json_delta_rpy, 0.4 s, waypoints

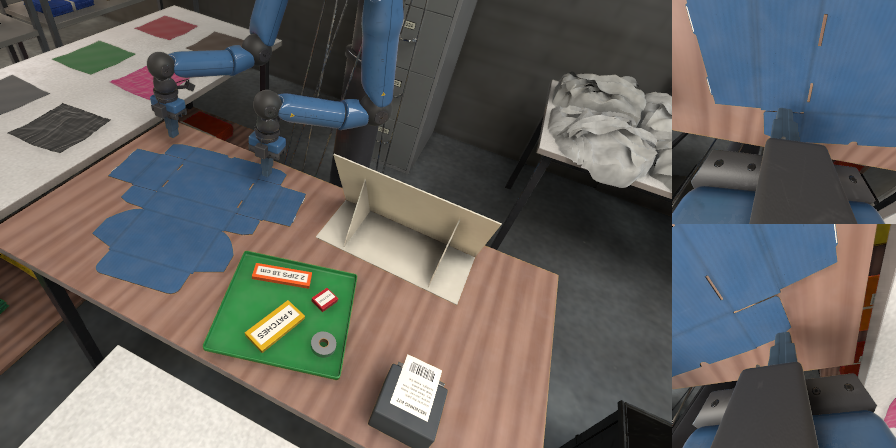R 511 -153 55, -1 0 -100, 54 -84 0, 0. L 325 154 63, 0 0 -100, 60 -80 0, 0. Base. Camera 760 1061 863, -45 -55 -70, -84 52 12

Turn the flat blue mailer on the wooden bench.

{"right": {"position": {"x": 47.5, "y": 53.3, "z": -21.2}, "rotation": {"roll": 0.0, "pitch": -0.2, "yaw": 8.5}}, "left": {"position": {"x": -0.4, "y": 23.2, "z": -37.5}, "rotation": {"roll": 0.3, "pitch": -0.2, "yaw": 6.5}}, "base": {"forward": 0.0, "left": -0.1, "turn_left": 0.0}}
